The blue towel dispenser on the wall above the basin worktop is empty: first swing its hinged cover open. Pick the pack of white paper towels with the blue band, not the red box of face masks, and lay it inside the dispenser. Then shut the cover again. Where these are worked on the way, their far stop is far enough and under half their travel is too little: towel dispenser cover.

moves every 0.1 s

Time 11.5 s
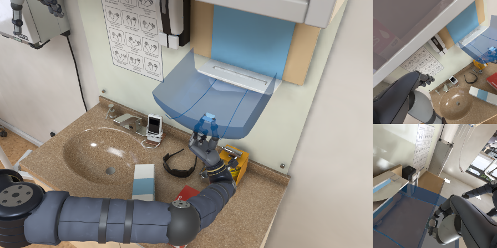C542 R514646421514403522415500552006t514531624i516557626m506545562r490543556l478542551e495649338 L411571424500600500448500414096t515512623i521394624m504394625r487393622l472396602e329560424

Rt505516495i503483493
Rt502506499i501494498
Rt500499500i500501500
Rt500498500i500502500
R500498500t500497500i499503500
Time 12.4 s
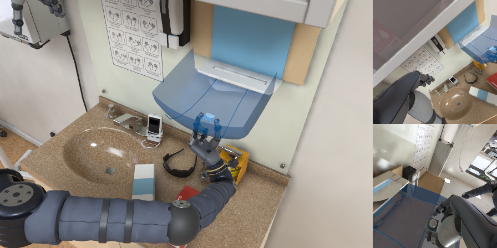C542 R515646421514403522414500552025t515518624i515574625m506544567r490542559l478541554e495649338 L411571424500600500448500414096t515512623i521394624m504394625r487393622l472396602e329560424

Rt501492500m500500506r500500504l500499502
R499500500t500500501i500501500m500500507r500499506l501498505
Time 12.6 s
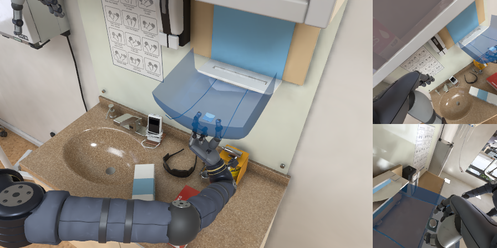C542 R514646421514403522414500552031t516515624i515579625m506544571r490541562l478540555e495649338 L411571424500600500448500414096t515512623i521394624m504394625r487393622l472396602e329560424

R497504501500501500500t500512499i501492500m500500503
R493509502500503501500t500524496i502481497m500500499r500500499l501500501
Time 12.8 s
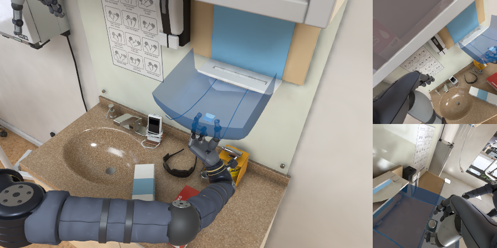C542 R514647421514403521415499553021t516522624i515573625m506543573r490540565l479539559e495649338 L411571424500600500448500414096t515512623i521394624m504394625r487393622l472396602e329560424

R484516508501506503500t502532491i504472493m500500497l501501497
R476522514501510505500t502525492i503479494m500500497r500500497
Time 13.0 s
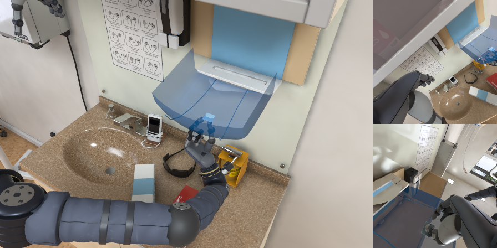C542 R510651423518404519418496558000t517539620i518554620m506544571r490541563l479540556e495651338 L412571424500600500448500414096t515512623i521394624m504394625r487393622l472396602e329560424

R465526524501514508500t499490502i497514504m500500502r500500502l500500502
R459528531501518512500i497520505m500500504r500499503l500499503
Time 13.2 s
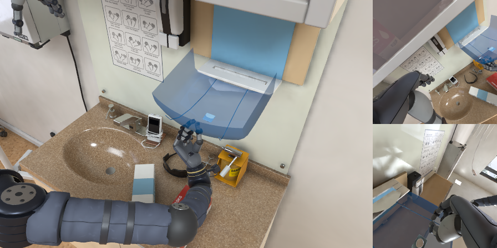C542 R503657428528405516427490567005t516533622i517563624m506543572r490541564l479539558e494654340 L411571424500600500448500414096t515512623i521394624m504394625r487393622l472396602e329560424

R457528534501520515500m500500502r500500502e490526526
R460526533500521516500t500493501m500500501r500500502l500500501e487528532
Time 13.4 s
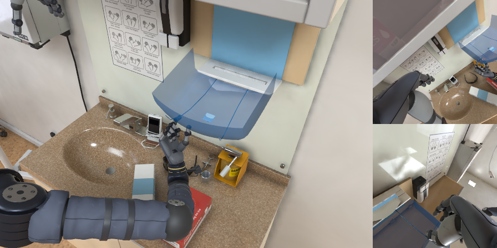C542 R494663435541409510440481578021t515522625i516572625m506543574r490540565l479539559e491660346 L411571424500600500448500414096t515512623i521394624m504394625r487393622l472396602e329560424

R463523532499520518500r500500501e482531534
R466520531499518520500e478530535
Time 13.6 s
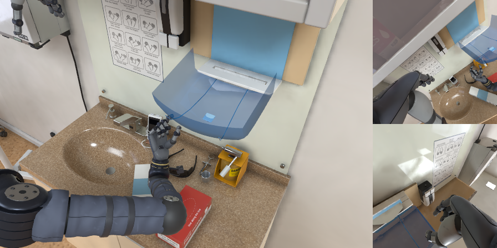C542 R486669442555416503455474586022t515521625i515573625m506543574r490540566l478539559e488667354 L411571424500600500448500414096t515512623i521394624m504394625r487393622l472396602e329560424

R470518529499516521500e474529537
R473517528499514522500e471527536
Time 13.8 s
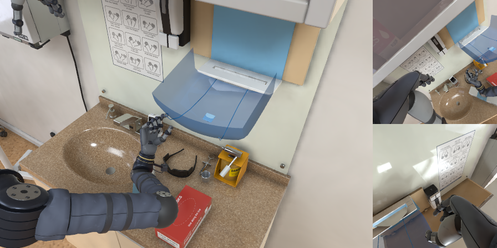C542 R480673448567426497471469590023t515521625i515573625m506543574r490540566l478539559e482674362 L411571424500600500448500414096t515512623i521394624m504394625r487393622l472396602e329560424

R477515526500513524500
R481513523501511525500
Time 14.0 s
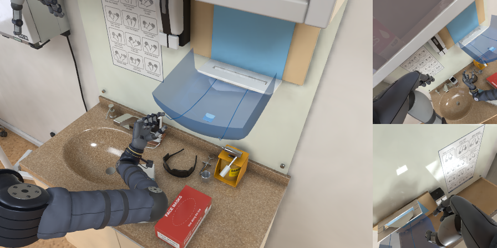C542 R476677454579440489486465593023t515521625i515573625m506543574r490540566l478539559e474679369 L411571424500600500448500414096t515512623i521394624m504394625r487393622l472396602e329560424

R485512519501509525500
R488512517502507526500
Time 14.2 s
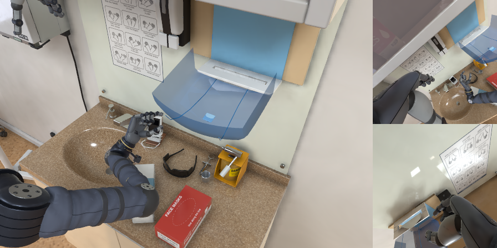C542 R473680457588456484499463593023t515521625i515573625m506543574r490540566l478539559e468683375 L411571424500600500448500414096t515512623i521394624m504394625r487393622l472396602e329560424

R491511514504505526500
R493510512505504526500e475514512
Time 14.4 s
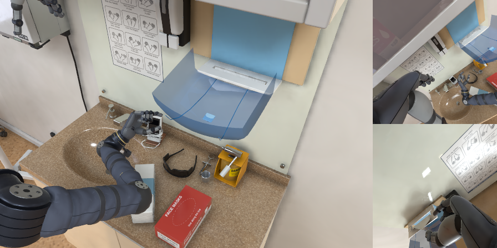C542 R472683460595475479510461591023t515521625i515573625m506543574r490540566l478539559e462686379 L411571424500600500448500414096t515512623i521394624m504394625r487393622l472396602e329560424

R496509509506503526500e478513508
R497510507506502526500
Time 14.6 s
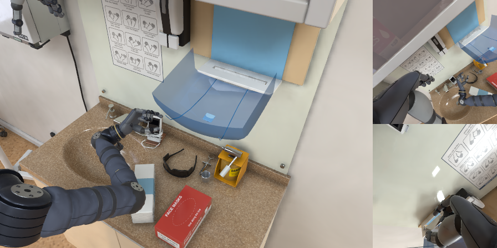C542 R471686462597496476520460589023t515521625i515573625m506543574r490540566l478539559e456689381 L411571424500600500448500414096t515512623i521394624m504394625r487393622l472396602e329560424

R498510504507502526500
R500510501509501526500
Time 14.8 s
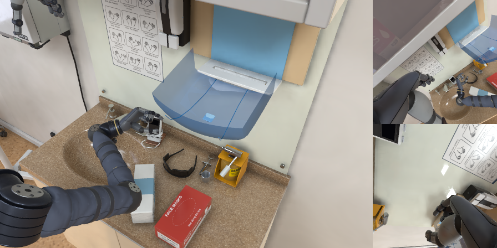C542 R470689463595517475530460587023t515521625i515573625m506543574r490540566l478539559e453690382 L411571424500600500448500414096t515512623i521394624m504394625r487393622l472396602e329560424

R501511499510501525500
R501511497511501524500
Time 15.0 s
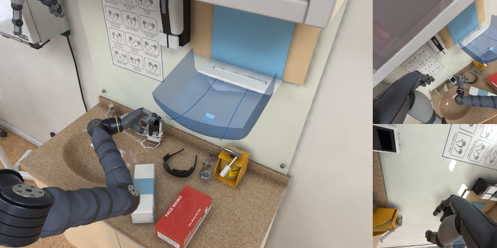C542 R470693462590536476538460584023t515521625i515573625m506543574r490540566l478539559e452692381 L411571424500600500448500414096t515512623i521394624m504394625r487393622l472396602e329560424

R501512494512502524500
R501512491512502524500e503505491
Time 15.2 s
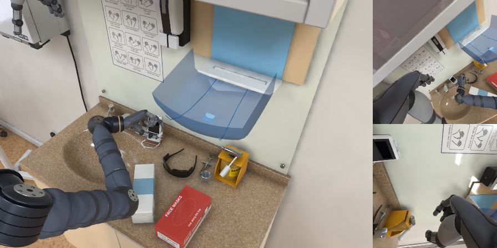C542 R470696461581555479547461579023t515521625i515573625m506543574r490540566l478539559e451694380 L411571424500600500448500414096t515512623i521394624m504394625r487393622l472396602e329560424

R500514489513503523500e505506487
R499514486514504522500e500511484
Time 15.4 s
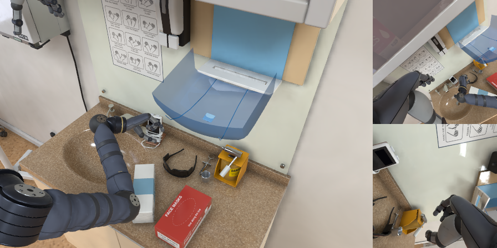C542 R470700458569570483555463574023t515521625i515573625m506543574r490540566l478539559e452695377 L411571424500600500448500414096t515512623i521394624m504394625r487393622l472396602e329560424

R498516483515506521500
R497517480516507520500
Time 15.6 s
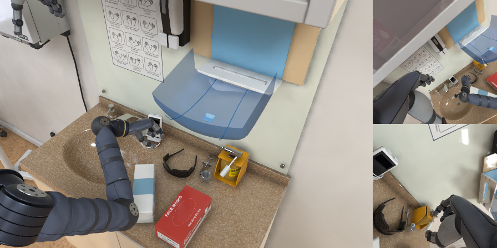C542 R469704455556582489565464567023t515521625i515573625m506543574r490540566l478539559e451698373 L411571424500600500448500414096t515512623i521394624m504394625r487393622l472396602e329560424

R494518477517509518500
R493518475517512516500
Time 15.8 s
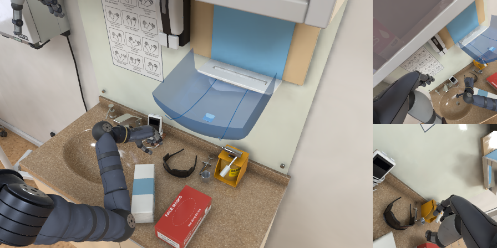C542 R467708450544590497574466557023t515521625i515573625m506543574r490540566l478539559e449703366 L411571424500600500448500414096t515512623i521394624m504394625r487393622l472396602e329560424

R491518473517514515500
R489519472517516513500
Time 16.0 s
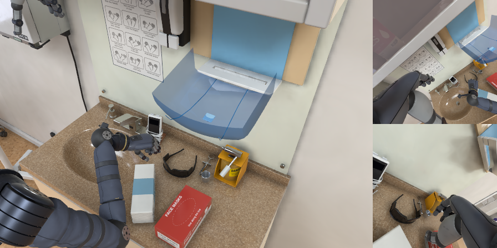C542 R465713444533594505584468544023t515521625i515573625m506543574r490540566l478539559e445707360 L411571424500600500448500414096t515512623i521394624m504394625r487393622l472396602e329560424

R488519471516518510500e480516473
R487518471515519509500
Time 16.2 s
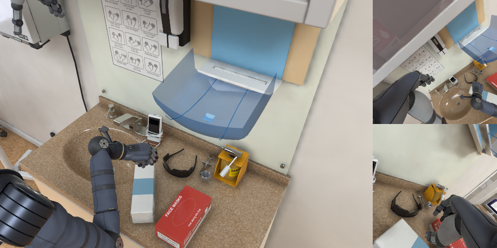C542 R462717438527595512591471528023t515521625i515573625m506543574r490540566l478539559e441711354 L411571424500600500448500414096t515512623i521394624m504394625r487393622l472396602e329560424

R487516474513518507500
R488514478510517504500
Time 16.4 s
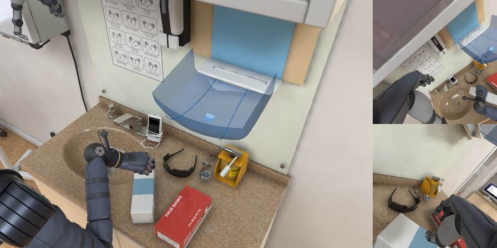C542 R459720432524595518596474512023t515521625i515573625m506543574r490540566l478539559e435714348 L411571424500600500448500414096t515512623i521394624m504394625r487393622l472396602e329560424

R491512485507512502500
R495509492504507501500
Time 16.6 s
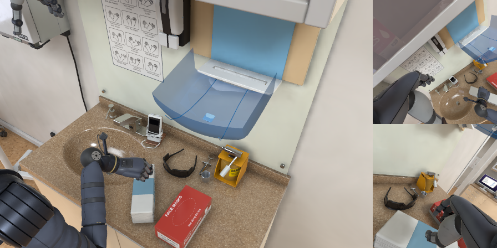C542 R457723429524595521597474504023t515521625i515573625m506543574r490540566l478539559e431715345 L411571424500600500448500414096t515512623i521394624m504394625r487393622l472396602e329560424

R498505497501504500500
hold
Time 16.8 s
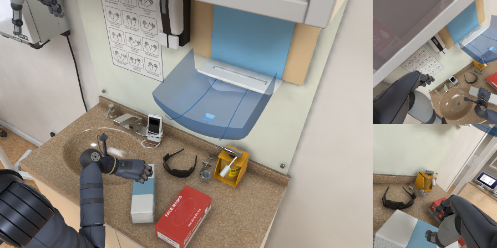C542 R457723429525595521597474501023t515521625i515573625m506543574r490540566l478539559e430716344 L411571424500600500448500414096t515512623i521394624m504394625r487393622l472396602e329560424

hold
hold
R500500499
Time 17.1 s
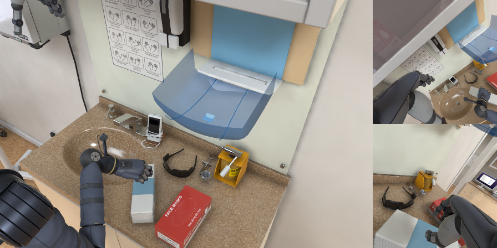C542 R457723429525595521597474501023t515521625i515573625m506543574r490540566l478539559e430716345 L411571424500600500448500414096t515512623i521394624m504394625r487393622l472396602e329560424

Rt500494501i499509500m499501505r500500501
Rt498475500i501524498m498511523r500499512l501499507
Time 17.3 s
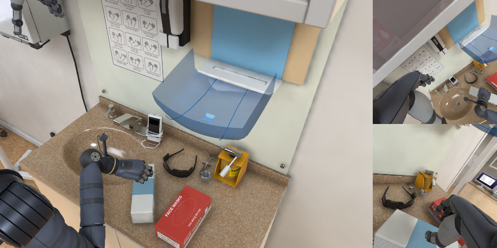C542 R457723429525595521597474501030t515517625i515579625m506544578r490540567l479539560e430716344 L411571424500600500448500414096t515512623i521394624m504394625r487393622l472396602e329560424

Rt499460494i501540491m497546540r497523541l499505528
Rt500454482i506542485m498577528r496566545l495539544
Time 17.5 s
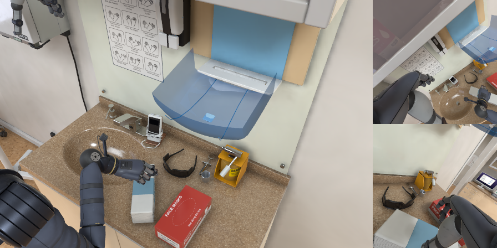C542 R457723429525595521597474501085t514489623i516606620m503571611r488550598l481541580e430716344 L411571424500600500448500414096t515512623i521394624m504394625r487393622l472396602e329560424

Rt501468483m500573507r496588520l488578522
Rt500484488i504516490r500565496l493578493
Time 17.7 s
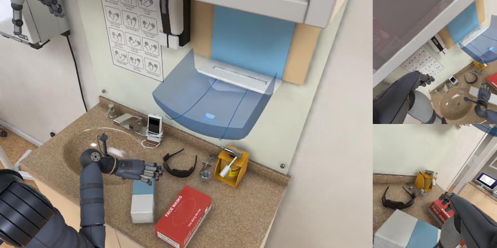C542 R457724429525595520597474501096t515468611i521624611m504623612r486615613l469599604e430716344 L411571424500600500448500414096t515512623i521394624m504394625r487393622l472396602e329560424

Rt501493494l500542481
Rt501497497i500504497r502508495l502510490
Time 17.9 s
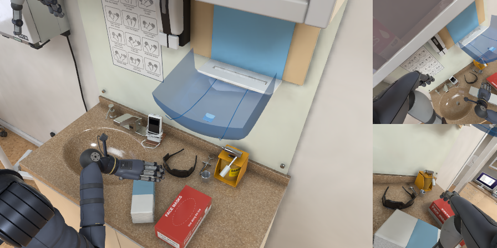C542 R457723429525595521597474501096t515464607i521629608m504630609r487629606l469620589e430716344 L411571424500600500448500414096t515512623i521394624m504394625r487393622l472396602e329560424

R500501500t501503503i500496504m500495504r501497503l503495505
R499508501t500512509i500489510m500488510r500489509l502488510
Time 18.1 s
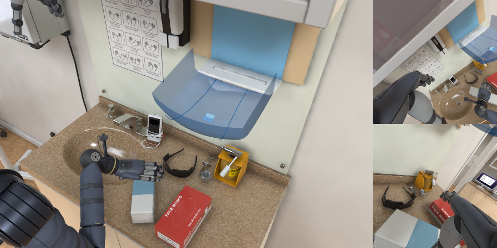C542 R457724429525595521597474501096t515466609i521627610m504627611r488627608l472617593e430716344 L411571424500600500448500414096t515512623i521394624m504394625r487393622l472396602e329560424

R498517501i500488510m500488510r500488509l501488510
R498523501t500510507i500486510m500488509r500488509l500490507e499501492
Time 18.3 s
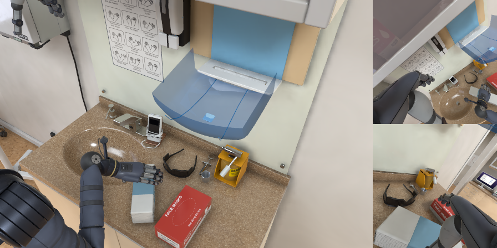C542 R457729429525595520597474501096t515475615i521618617m504618619r488618614l472608600e429716343 L411571424500600500448500414096t515512623i521394624m504394625r487393622l472396602e329560424

R498526501t500506503i500486508m500487507r500489507l500496503e499500492
R499524500t500504502i500491505m500494503r500490506l500498501e498501493
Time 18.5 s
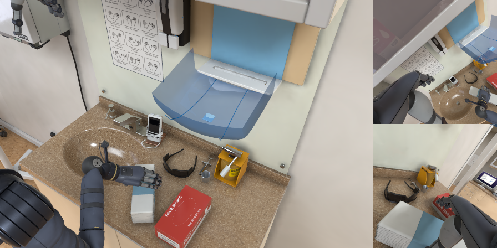C542 R456734429525595520597474501096t515479618i521609623m504610623r488611619l472605602e429716342 L411571424500600500448500414096t515512623i521394624m504394625r487393622l472396602e329560424

R499521500t500504502i500494503m500494503r500495503
R500518500t500506504r500497502
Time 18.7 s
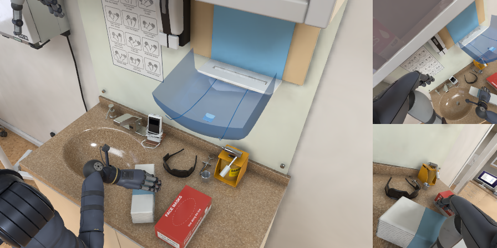C542 R456739429525595520597474501096t515481619i521607624m504608624r488608621l472604602e429716340 L411571424500600500448500414096t515512623i521394624m504394625r487393622l472396602e329560424

R500516500t500506504m500499501
R500512500t500504501i500495502m500496501
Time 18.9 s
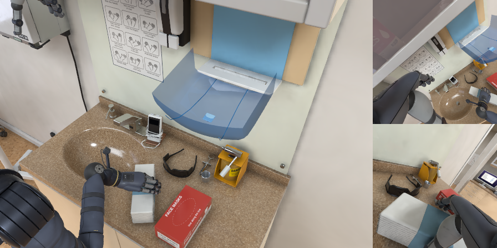C542 R456742429525595520597474501096t515485622i521606624m504607625r488607622l472604602e428717340 L411571424500600500448500414096t515512623i521394624m504394625r487393622l472396602e329560424

R499508500t500501500i500499500m500499500
Rt500503501i500501500
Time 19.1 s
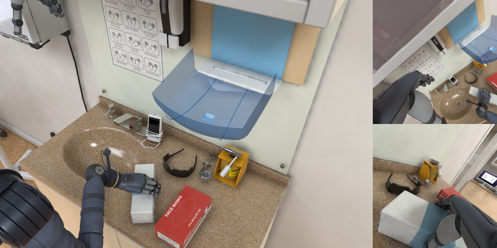C542 R456744429525595520597474501096t515485622i521603625m504606625r488607622l472604602e428717339 L411571424500600500448500414096t515512623i521394624m504394625r487393622l472396602e329560424

R500501500
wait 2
Rt500507501i500497501m500495500r500496500l500499501
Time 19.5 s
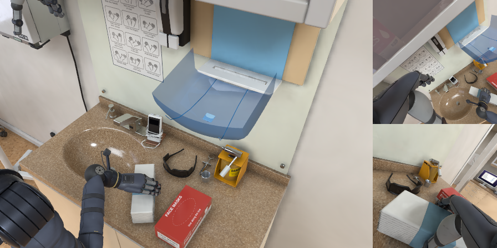C542 R456744429525595521597474501096t515488623i521606624m504606625r488607622l472604602e428717339 L411571424500600500448500414096t515512623i521394624m504394625r487393622l472396602e329560424

Rt500515501i500489501m500487500r500488500l500494504
Rt500509502i500490501m500487500l500493504
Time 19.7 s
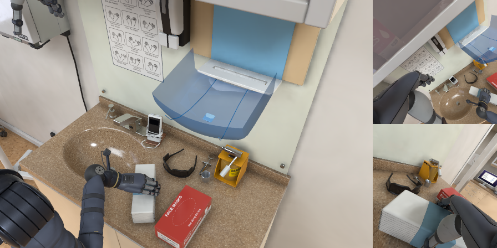C542 R456744429525595521597474501094t515492623i521602625m504600625r488601622l472603603e428717339 L411571424500600500448500414096t515512623i521394624m504394625r487393622l472396602e329560424

Rt500499501i500499500m500488500r500490499l500499501
Rt499504503i500497501m500499500r500501500
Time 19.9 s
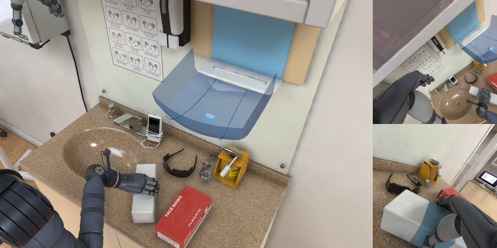C542 R456744429525595520597474501089t516493624i521599625m504594625r488595622l472601604e428717339 L411571424500600500448500414096t515512623i521394624m504394625r487393622l472396602e329560424

Rt499517504i500491502m500499500r500499500l500499500
Rt500529503i500483502m500495500r500496500l500498501
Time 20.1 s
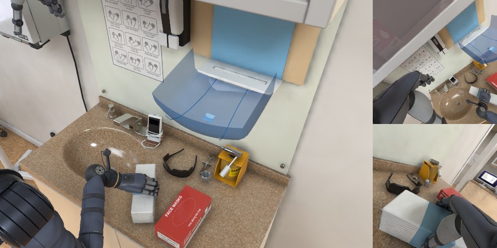C542 R456744429525595520597474501084t515497626i521597626m504594625r488596622l472601604e428717339 L411571424500600500448500414096t515512623i521394624m504394625r487393622l472396602e329560424

Rt501531502i499483502m500493500r500496500l500497502
Rt501529500i499483501m500492500r500496500l500496502
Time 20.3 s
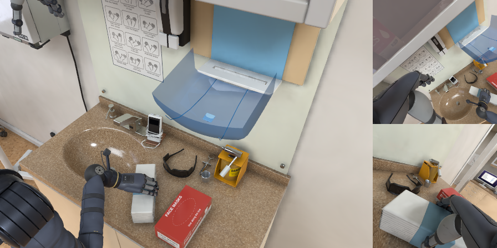C542 R456744429525595520597474501079t515500626i521595626m504593625r488593622l472600605e428717339 L411571424500600500448500414096t515512623i521394624m504394625r487393622l472396602e329560424

Rm500492500r500495500
Rl500498501
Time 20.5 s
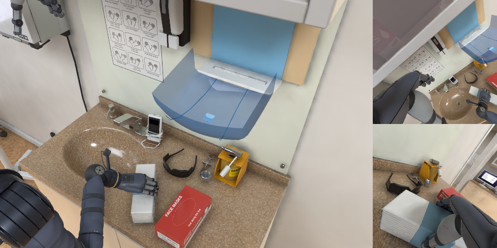C542 R456744429525595520597474501078t515500626i521593626m504592625r488592621l472599605e428717339 L411571424500600500448500414096t515512623i521394624m504394625r487393622l472396602e329560424

Ri500486501r500495500l500498501
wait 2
R499499500
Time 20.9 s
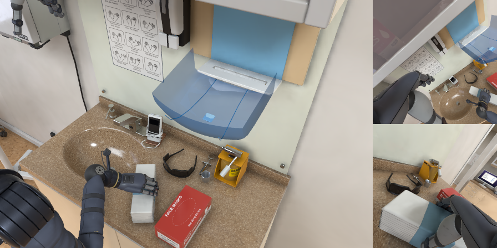C542 R456744429525595520597474501077t516499626i521593626m504591625r487592621l472599605e428717339 L411571424500600500448500414096t515512623i521394624m504394625r487393622l472396602e329560424

R499494500501499500500
R499485499502498498500
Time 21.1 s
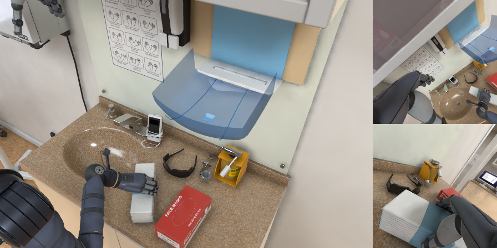C542 R456742429525594521597474502077t516499626i521592626m504591626r487591621l472599605e428717339 L411571424500600500448500414096t515512623i521394624m504394625r487393622l472396602e329560424

R498470498503494494500
R494457498504490491500t499530500i500488501m500495499l500498501e514497491
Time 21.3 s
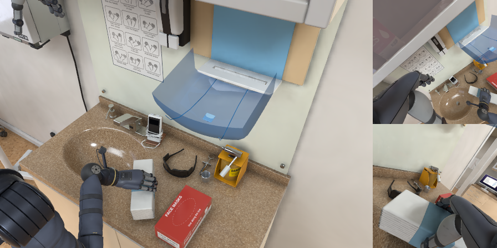C542 R456734429529592525595469507077t516499626i521592626m504591626r487591621l472598605e429717337 L411571425500600500448500414096t515512623i521394624m504394625r487393622l472396602e329560424

R491447500505488488500e518496493
R488442503506486485500e518495497
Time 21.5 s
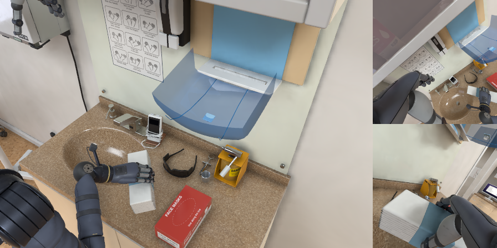C542 R453722430535588532590459515077t516499626i521592626m504591625r487591621l472598606e433716336 L411571424500600500448500414096t515512623i521394624m504394625r487393622l472396602e329560424

R486441508505485483500e517495503
R484442512505485482500e516495510
